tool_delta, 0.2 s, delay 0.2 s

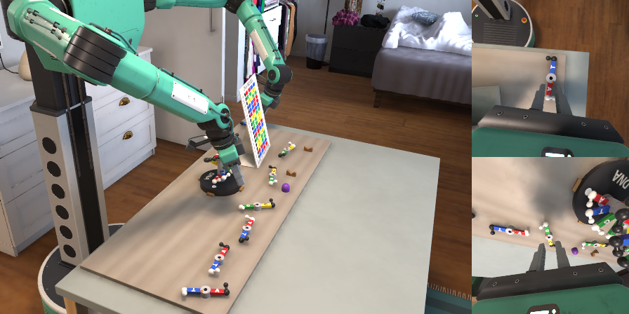R 28 653 1079, 37 93 5, -14 0 99, 21. L 112 706 1640, -32 93 18, 51 0 86, 21. Base. Camera 770, 1 48 88, 100 -3 0

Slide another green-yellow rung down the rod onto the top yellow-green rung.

R494491555499499500500 L500500500500500500500
